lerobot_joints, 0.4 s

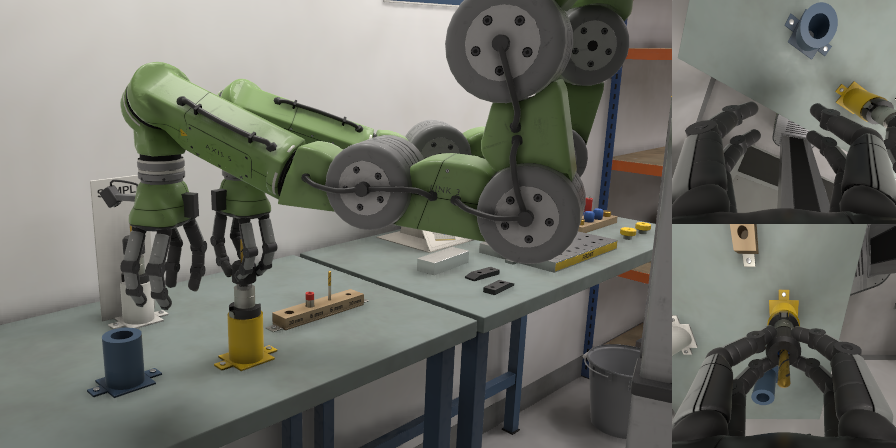R joints -29 13 66 30 53 -139 -79, 528 52 1019, 0 0 -100, -95 31 0, 14, tips 20 -15 145, 18 16 145, -18 14 145, -18 -15 146. L joints 6 -11 94 29 121 146 -144, 516 242 1046, 0 0 -100, 18 -98 0, 57, tips 18 37 147, 18 -37 146, -18 -36 146, -18 36 146. Torso joints 783. Base. Camera -98 909 1362, 46 -85 -25, -88 -47 1
{"right_j1.pos": -29.1, "right_j2.pos": 12.6, "right_j3.pos": 66.2, "right_j4.pos": 30.0, "right_j5.pos": 53.4, "right_j6.pos": -139.1, "right_j7.pos": -79.5, "right_grip.pos": 11, "right_thumb_x.pos": 20.0, "right_thumb_y.pos": -14.7, "right_thumb_z.pos": 145.2, "right_index_x.pos": 18.4, "right_index_y.pos": 15.6, "right_index_z.pos": 145.3, "right_middle_x.pos": -18.4, "right_middle_y.pos": 14.2, "right_middle_z.pos": 145.3, "right_ring_x.pos": -18.4, "right_ring_y.pos": -14.7, "right_ring_z.pos": 145.6, "left_j1.pos": 5.6, "left_j2.pos": -11.3, "left_j3.pos": 93.9, "left_j4.pos": 29.4, "left_j5.pos": 121.4, "left_j6.pos": 145.9, "left_j7.pos": -143.9, "left_grip.pos": 46, "left_thumb_x.pos": 18.1, "left_thumb_y.pos": 36.6, "left_thumb_z.pos": 146.6, "left_index_x.pos": 18.4, "left_index_y.pos": -36.8, "left_index_z.pos": 146.5, "left_middle_x.pos": -18.4, "left_middle_y.pos": -36.4, "left_middle_z.pos": 146.4, "left_ring_x.pos": -18.4, "left_ring_y.pos": 36.3, "left_ring_z.pos": 146.3, "t1.pos": 782.8, "forward.pos": 0.0, "left.pos": 0.0, "turn_left.pos": 0.0}

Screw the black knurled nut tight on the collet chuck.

{"right_j1.pos": -29.2, "right_j2.pos": 11.7, "right_j3.pos": 73.5, "right_j4.pos": 20.2, "right_j5.pos": 48.8, "right_j6.pos": -132.9, "right_j7.pos": -34.1, "right_grip.pos": 0, "right_thumb_x.pos": 18.4, "right_thumb_y.pos": 4.2, "right_thumb_z.pos": 135.9, "right_index_x.pos": 18.4, "right_index_y.pos": -13.6, "right_index_z.pos": 129.9, "right_middle_x.pos": -18.4, "right_middle_y.pos": -13.3, "right_middle_z.pos": 130.7, "right_ring_x.pos": -18.4, "right_ring_y.pos": 14.4, "right_ring_z.pos": 129.6, "left_j1.pos": 5.6, "left_j2.pos": -11.5, "left_j3.pos": 94.1, "left_j4.pos": 29.5, "left_j5.pos": 121.3, "left_j6.pos": 146.0, "left_j7.pos": -143.9, "left_grip.pos": 46, "left_thumb_x.pos": 18.0, "left_thumb_y.pos": 36.8, "left_thumb_z.pos": 146.6, "left_index_x.pos": 18.4, "left_index_y.pos": -37.2, "left_index_z.pos": 146.5, "left_middle_x.pos": -18.4, "left_middle_y.pos": -36.7, "left_middle_z.pos": 146.4, "left_ring_x.pos": -18.4, "left_ring_y.pos": 36.4, "left_ring_z.pos": 146.3, "t1.pos": 782.6, "forward.pos": 0.1, "left.pos": -0.1, "turn_left.pos": 0.0}
